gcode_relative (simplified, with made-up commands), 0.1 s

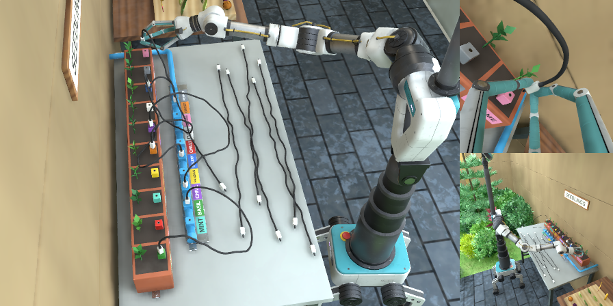R 894 -582 985, 95 1 -32, 18 -85 50, 12, tips 0 -13 198, -9 6 192, -13 3 198. Base. Camera 568 1016 2294, 0 -62 -78, -100 0 0

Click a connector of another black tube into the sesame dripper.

G91 G1 X0.3 Y-0.1 Z-0.2 A0.0 B0.0 C0.0 S45.0
